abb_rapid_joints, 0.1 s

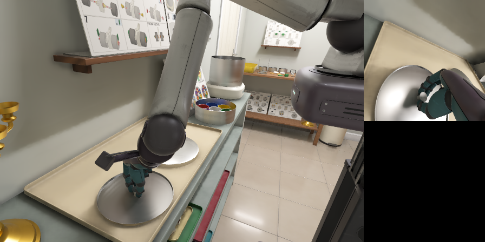R joints -22 76 33 91 79 -62 -33, 470 287 22, 0 0 -100, 87 -50 0, 13, tips 15 32 124, 24 59 125, 6 60 125, -10 40 64, -21 40 58. Torso joints 864. Base. Camera 199 620 400, 38 -84 -40, -90 -43 4
MoveAbsJ [-22.1,75.6,33.1,91.4,78.7,-62.4,-33.0], vmax, fine, tool0;
g_MoveTo 12.6;
Set_thumb [15.2,32.2,124.0];
Set_index [23.9,59.3,125.2];
Set_middle [6.2,60.4,125.0];
Set_ring [-9.9,40.0,63.7];
Set_little [-21.0,39.5,57.7];
Set_torso [863.8];
Set_base [0.0,0.0,0.0];

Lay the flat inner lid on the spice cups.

MoveAbsJ [-21.4,74.3,33.3,92.8,78.9,-62.5,-33.1], vmax, fine, tool0;
g_MoveTo 0.5;
Set_thumb [16.9,53.1,116.6];
Set_index [21.9,49.3,122.2];
Set_middle [5.2,51.1,120.6];
Set_ring [-9.9,40.0,60.7];
Set_little [-20.1,39.3,55.8];
Set_base [-0.1,-0.1,0.0];
